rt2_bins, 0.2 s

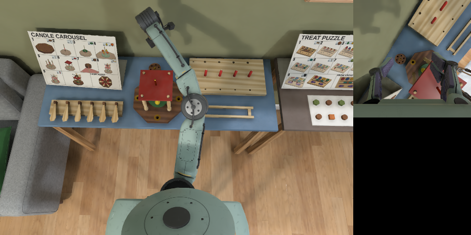R 874 73 262, 15 -21 -97, -83 -56 0, 88. Base. Camera 202 3 1236, 33 1 -94, 2 -100 0

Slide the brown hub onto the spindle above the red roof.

0 132 132 113 128 128 141 67 128 128 128
